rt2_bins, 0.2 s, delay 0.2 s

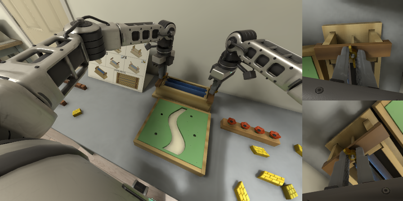R 574 -60 963, 0 -1 -100, -89 47 0, 13. L 582 196 964, 0 -1 -100, 95 -31 1, 13. Base. Head 26 47. Camera 111 35 1299, 61 30 -73, 44 -90 0

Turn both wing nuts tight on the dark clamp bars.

0 128 128 128 128 128 128 255 128 128 128 128 128 126 254 128 128 128 128 128
